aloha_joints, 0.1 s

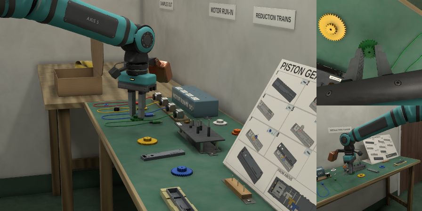R joints 52 6 103 0 71 -10, 456 -502 69, 1 0 -100, 66 75 1, 22. Base. Camera -932 -384 439, 96 -13 -24, -13 -99 0
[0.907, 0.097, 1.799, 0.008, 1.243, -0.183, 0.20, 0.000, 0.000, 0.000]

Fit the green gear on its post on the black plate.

[0.953, 0.132, 1.671, 0.008, 1.338, -0.150, 0.10, 0.000, 0.000, 0.000]
